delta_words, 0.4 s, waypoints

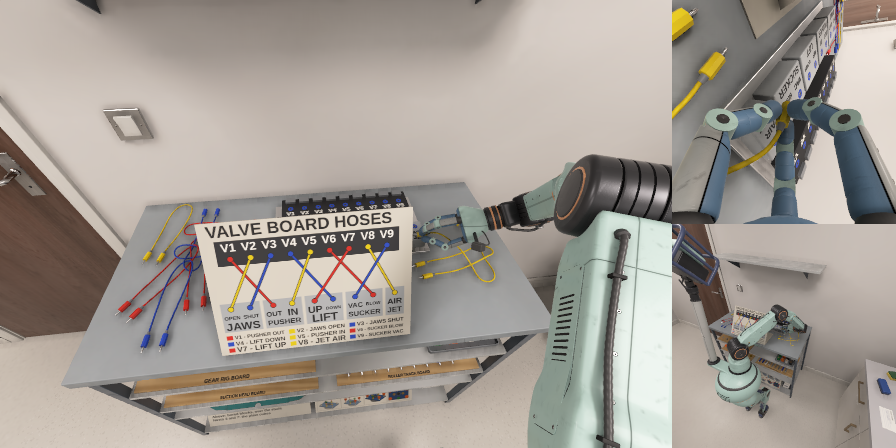R 238 586 505, -89 46 8, -29 -68 67, 8, tips 0 -11 146, 11 6 146, -11 8 147. Base. Camera 1524, 0 73 68, 100 0 0

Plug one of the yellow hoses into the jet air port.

R left 2 up 24 away 4 tipnear 10 ccw 12 tipright 25 close 8t500510495i487493493m513491492 B499500500
